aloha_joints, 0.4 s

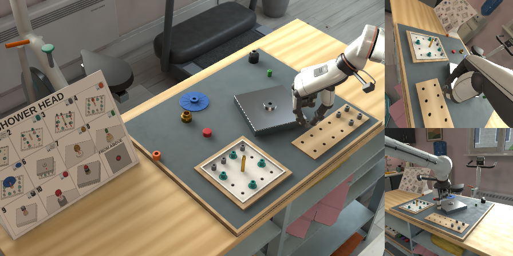R joints 25 -5 116 19 71 -105, 509 -71 946, -1 -1 -100, 74 68 -2, 1, tips 22 50 176, 23 80 178, 9 63 90, -14 60 80, -31 60 72. Torso joints 373. Base. Camera -118 938 2008, 54 -48 -69, -67 -74 0
[0.440, -0.086, 2.023, 0.339, 1.231, -1.827, 0.00, 0.022, 0.050, 0.176, 0.023, 0.080, 0.178, 0.009, 0.063, 0.090, -0.014, 0.060, 0.080, -0.031, 0.060, 0.072, 0.373, 0.000, 0.000, 0.000]

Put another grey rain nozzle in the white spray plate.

[0.182, -0.133, 2.067, 0.364, 1.004, -1.462, 0.00, 0.023, 0.060, 0.173, 0.025, 0.070, 0.175, 0.009, 0.064, 0.089, -0.015, 0.061, 0.079, -0.030, 0.059, 0.072, 0.373, 0.000, 0.000, 0.000]
